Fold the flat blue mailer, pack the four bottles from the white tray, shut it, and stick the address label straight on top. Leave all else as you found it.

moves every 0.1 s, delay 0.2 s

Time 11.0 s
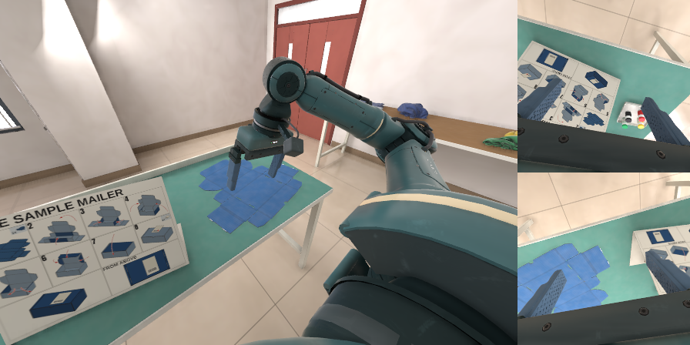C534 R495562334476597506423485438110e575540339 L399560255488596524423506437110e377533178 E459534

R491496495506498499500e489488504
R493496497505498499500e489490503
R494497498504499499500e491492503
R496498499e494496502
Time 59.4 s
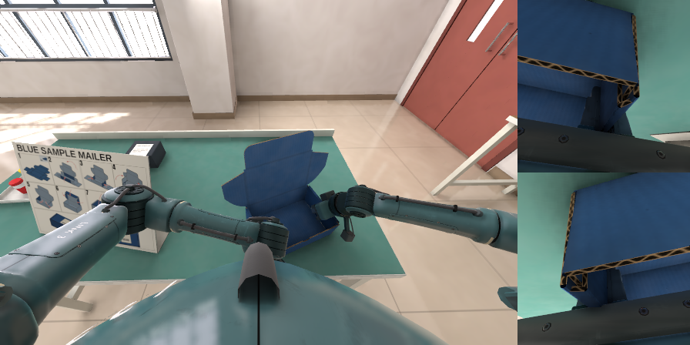C545 R552637338482587545407500462009e619564273 L495635315482586547407501462010e432579302 E500546

R505503502501500501508 L496507499
L496512499
L496515499
L496518499
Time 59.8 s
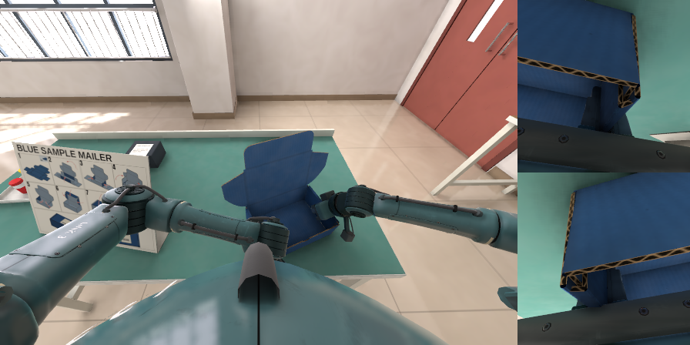C545 R552637338482587545407500462010e619564273 L495635315481586547408501462010e433579302 E500546

L496518499
L496518499e498503498
L496517500
hold
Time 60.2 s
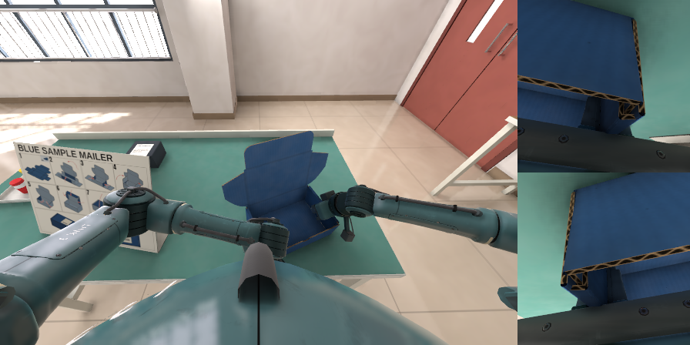C545 R552637339482587545407500462009e619564274 L496637315481587546408500462010e433580302 E500546

hold
R502496502501499501490 L495503498502500501495
R500491502 L494492499
R502490504501503501500 L494490510502504501500
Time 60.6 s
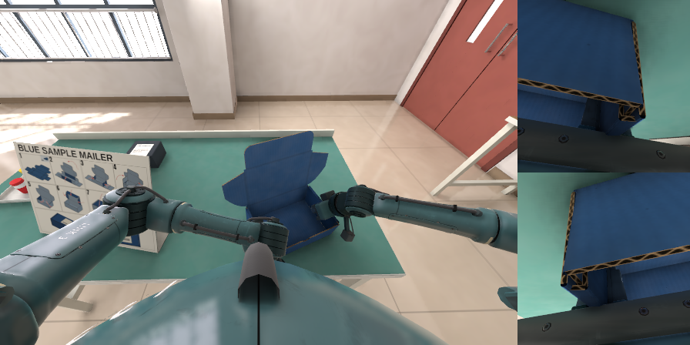C545 R552637338482587545407500462009e619564274 L496638315481587545408500462010e433579302 E500546

R505494505500509501500 L496494521501509500500
R506499507500511500500 L497499528501512500500e486483507
R506500507499512500500 L498499530501512500500e487482507
R505499506499512500500 L498498530500512500500
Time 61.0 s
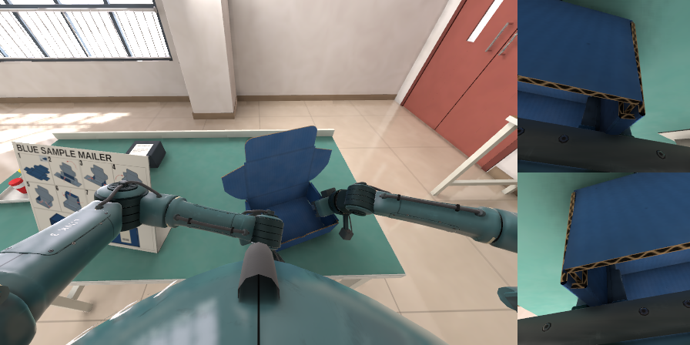C545 R552634339485586548405500470009e619564273 L494635320485587547405500469009e430577303 E500546

R505499506499512500500 L499498530501512500500
R504499506500511500500 L499499529501512500500
R504500505499512500500 L499499529501512500500
R505499505499512501500 L499499530501512500500
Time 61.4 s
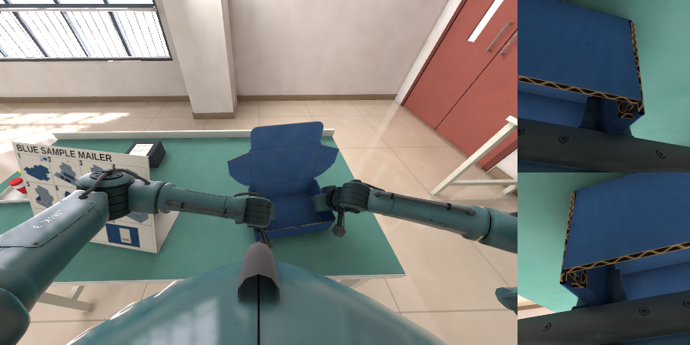C545 R554634342495586550401500489009e617566275 L494634334494587549401500489009e424569306 E500546

R505499505500511501500 L499498528501511500500e493488503
R504500503500507500500 L498499517501507500500
L497500507
hold
